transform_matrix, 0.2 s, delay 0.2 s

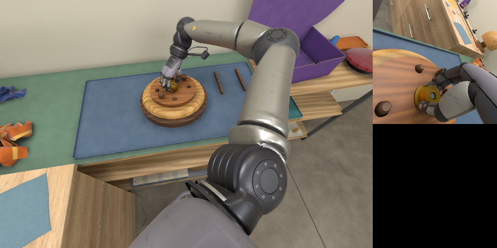R 446 -329 118, 0 0 -100, -6 100 0, 24, tips 13 21 104, 18 58 105, 3 59 106, -10 52 103. Base. Head -45 61. Camera 95 -50 608, 34 -34 -87, -71 -70 0
matrix: -0.998 -0.061 -0.003 0.446 -0.061 0.998 0.002 -0.329 0.003 0.003 -1.000 0.118; gripper: 0.024; thumb: 0.013 0.021 0.104; index: 0.018 0.058 0.105; middle: 0.003 0.059 0.106; ring: -0.010 0.052 0.103
base: 0.000 0.000 0.000
head: -0.789 1.061

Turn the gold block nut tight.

matrix: -0.975 0.223 0.001 0.448 0.223 0.975 -0.002 -0.327 -0.001 -0.002 -1.000 0.118; gripper: 0.009; thumb: 0.014 0.052 0.091; index: 0.017 0.039 0.099; middle: 0.004 0.046 0.102
head: -0.787 1.061
